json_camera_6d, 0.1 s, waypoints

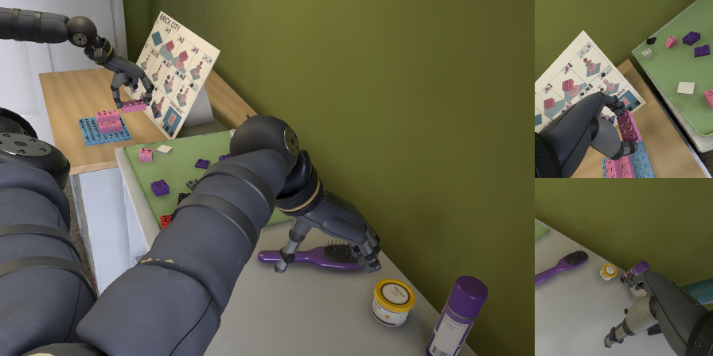R 76 113 637, -9 82 56, 96 -9 28, 96, tips 15 -12 123, 21 106 124, 4 106 125, -13 107 122, -28 104 102. L -370 -209 1259, -8 83 56, -87 22 -45, 57, tips 15 -12 125, 24 -84 125, 6 -84 125, -10 -42 56, -22 -42 51. Base. Camera 1492, 9 -83 -56
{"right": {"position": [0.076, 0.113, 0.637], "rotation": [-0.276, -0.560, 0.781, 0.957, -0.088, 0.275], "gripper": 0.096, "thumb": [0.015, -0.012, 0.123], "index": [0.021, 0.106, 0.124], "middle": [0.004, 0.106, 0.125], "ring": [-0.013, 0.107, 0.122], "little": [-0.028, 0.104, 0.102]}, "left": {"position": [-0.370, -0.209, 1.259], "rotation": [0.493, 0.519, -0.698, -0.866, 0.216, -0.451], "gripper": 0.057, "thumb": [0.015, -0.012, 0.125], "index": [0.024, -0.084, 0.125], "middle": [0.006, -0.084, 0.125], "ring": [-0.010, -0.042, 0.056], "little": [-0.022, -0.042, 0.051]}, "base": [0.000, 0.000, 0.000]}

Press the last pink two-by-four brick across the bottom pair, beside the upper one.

{"right": {"position": [0.076, 0.112, 0.637], "rotation": [-0.276, -0.560, 0.781, 0.957, -0.088, 0.275], "gripper": 0.096, "thumb": [0.015, -0.012, 0.123], "index": [0.021, 0.106, 0.124], "middle": [0.004, 0.106, 0.125], "ring": [-0.013, 0.107, 0.122], "little": [-0.028, 0.104, 0.102]}, "left": {"position": [-0.415, -0.219, 1.287], "rotation": [0.490, 0.520, -0.700, -0.868, 0.212, -0.450], "gripper": 0.043, "thumb": [0.018, -0.056, 0.111], "index": [0.022, -0.060, 0.121], "middle": [0.005, -0.062, 0.120], "ring": [-0.010, -0.042, 0.056], "little": [-0.021, -0.040, 0.052]}, "base": [0.000, 0.000, 0.000]}
